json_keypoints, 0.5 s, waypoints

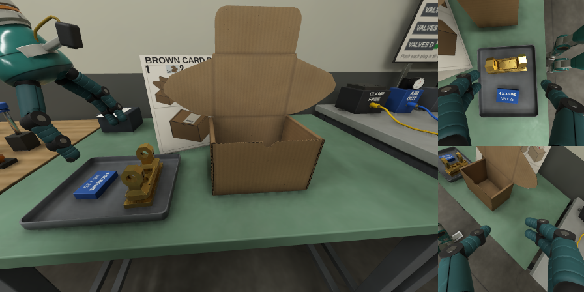R 405 -333 281, 54 41 -74, 77 -60 23, 58, tips 0 -44 146, 12 32 147, -12 32 147. L 441 228 148, 9 -37 -92, -100 -4 -8, 104, tips 0 61 147, 12 -60 148, -12 -60 148. Base. Head 3 29. Camera 199 4 255, 88 4 -48, 5 -100 0
{"right": {"points": [340.1, -381.9, 369.4, 375.3, -309.7, 272.0, 435.0, -356.5, 290.2], "thumb": [0.0, -43.6, 145.9], "index": [11.5, 31.6, 146.9], "middle": [-11.5, 31.6, 146.9]}, "left": {"points": [430.8, 272.9, 258.8, 379.6, 225.2, 143.1, 503.3, 230.6, 152.9], "thumb": [0.0, 61.1, 146.9], "index": [11.5, -60.2, 147.5], "middle": [-11.5, -60.2, 147.5]}, "base": [0.0, 0.0, 0.000], "head": [0.049, 0.500]}

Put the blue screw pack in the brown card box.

{"right": {"points": [458.1, -338.3, 368.5, 485.5, -285.2, 260.8, 534.8, -303.4, 278.6], "thumb": [0.0, -27.6, 144.9], "index": [11.5, 21.7, 145.9], "middle": [-11.5, 21.7, 145.9]}, "left": {"points": [454.8, 318.0, 187.3, 389.9, 290.6, 69.7, 522.3, 294.9, 70.3], "thumb": [0.0, 65.4, 145.5], "index": [11.5, -64.4, 146.2], "middle": [-11.5, -64.4, 146.2]}, "base": [0.0, 0.2, 0.000]}
